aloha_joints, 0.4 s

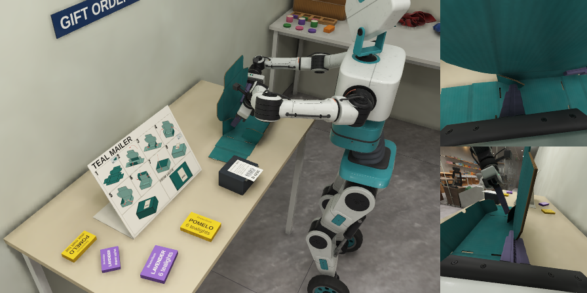R joints 56 26 -49 47 -58 77 -90, 588 -73 67, 0 94 -34, 100 0 -1, 2. L joints 100 35 -114 107 -115 53 -94, 550 101 58, 47 -18 -87, 1 -98 20, 0. Torso joints 380. Base. Camera -18 1540 1135, 32 -72 -62, -91 -41 0
[1.747, 0.611, -1.991, 1.863, -2.007, 0.924, -1.634, 0.00, 0.969, 0.446, -0.852, 0.824, -1.011, 1.348, -1.569, 0.02, 0.380, 0.000, 0.000, 0.000]

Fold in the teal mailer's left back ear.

[1.885, 0.628, -2.001, 2.125, -2.123, 1.179, -1.465, 0.31, 0.967, 0.445, -0.851, 0.825, -1.011, 1.347, -1.575, 0.00, 0.380, 0.000, 0.000, 0.000]
